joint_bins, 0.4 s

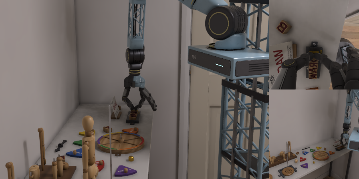R joints 60 54 -4 118 30 8 111, 297 -480 48, 1 -1 -100, -92 40 -1, 0, tips 0 -13 174, 30 108 169, 0 8 176, -30 108 169. Torso joints 701. Camera 947 1395 647, -32 -92 -25, -94 33 -1

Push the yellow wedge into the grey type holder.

120 110 119 136 129 140 130 89 128 119 128 128 134 123 128 139 129 128 134 123 129
